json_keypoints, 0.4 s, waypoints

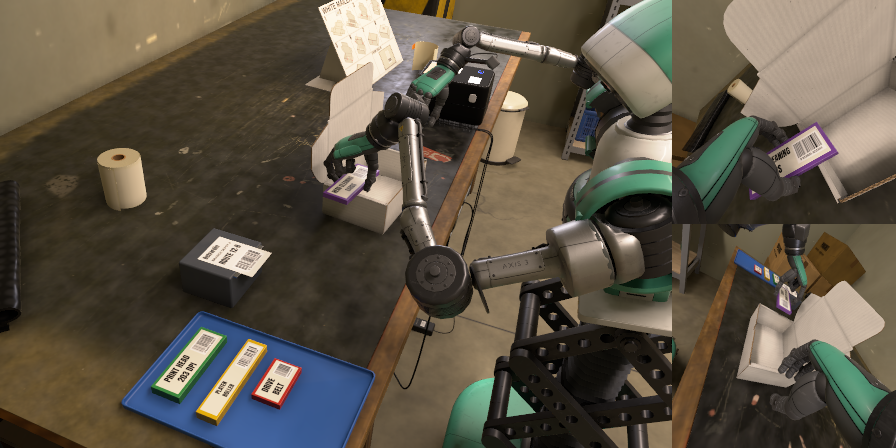R 473 -296 149, 6 11 -99, 46 88 12, 33, tips 15 23 125, 21 71 125, 4 71 125, -13 72 121, -27 73 109. L 552 17 133, 0 -3 -100, -99 13 0, 50, tips 15 -15 124, 23 -79 126, 6 -80 125, -10 -42 56, -22 -42 51. Base. Camera 259 981 748, 26 -77 -59, -93 -35 5
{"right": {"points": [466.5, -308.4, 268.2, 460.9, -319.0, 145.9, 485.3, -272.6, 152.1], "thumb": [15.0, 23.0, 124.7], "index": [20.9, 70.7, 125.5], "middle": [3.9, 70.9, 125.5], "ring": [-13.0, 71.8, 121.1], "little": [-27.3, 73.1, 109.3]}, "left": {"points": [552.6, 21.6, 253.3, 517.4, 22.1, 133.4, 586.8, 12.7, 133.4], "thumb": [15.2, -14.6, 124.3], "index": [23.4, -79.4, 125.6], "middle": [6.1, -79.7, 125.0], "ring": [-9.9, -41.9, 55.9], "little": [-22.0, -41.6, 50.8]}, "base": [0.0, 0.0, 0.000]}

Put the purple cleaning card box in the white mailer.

{"right": {"points": [466.4, -308.3, 268.3, 460.8, -319.0, 145.9, 485.3, -272.2, 152.3], "thumb": [15.0, 22.9, 124.7], "middle": [3.8, 71.5, 125.5], "little": [-27.5, 72.4, 109.3]}, "left": {"points": [535.7, -116.8, 231.2, 508.9, -113.3, 111.1, 563.5, -120.3, 111.4], "thumb": [17.1, -38.0, 120.1], "index": [22.4, -66.6, 123.4], "middle": [5.9, -67.9, 122.2], "ring": [-10.0, -42.1, 55.8], "little": [-21.7, -41.6, 50.7]}}
